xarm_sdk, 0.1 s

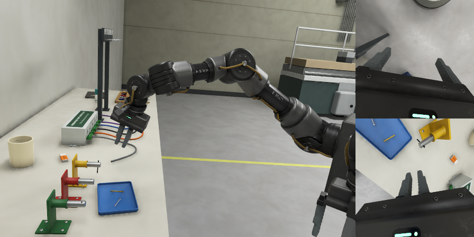R 530 -730 941, 8 -33 -94, 49 -81 32, 15. L 494 -70 917, 0 0 -100, 0 100 0, 110. Camera 1090 -66 1278, -76 -59 -27, -63 77 9
right.set_servo_cartesian([530.5, -729.9, 940.5, 161.1, 5.6, 29.6])
right.set_gripper_position(116)
left.set_servo_cartesian([493.8, -70.5, 917.4, 179.9, 0.0, -180.0])
left.set_gripper_position(850)

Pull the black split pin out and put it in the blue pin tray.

right.set_servo_cartesian([553.8, -756.1, 933.0, 162.8, 13.7, 50.9])
left.set_servo_cartesian([493.7, -70.5, 917.4, 180.0, -0.1, -180.0])
